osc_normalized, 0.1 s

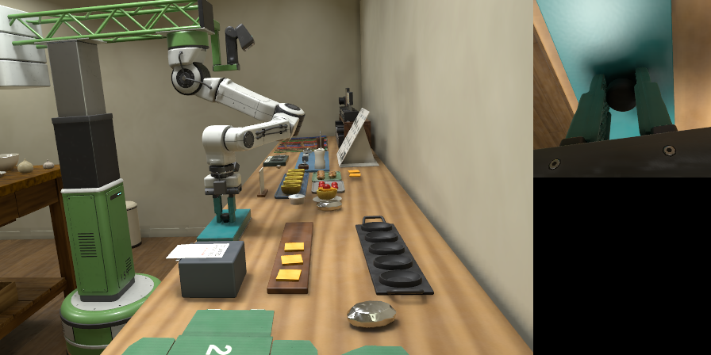R 495 -345 45, 0 0 -100, 100 -1 0, 27. Base. Camera 772 -1486 386, -13 97 -20, 99 12 -6

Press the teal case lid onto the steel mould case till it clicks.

[0.000, 0.000, 0.000, 0.000, 0.000, 0.000, 0.07, 0.000, 0.000, 0.000]
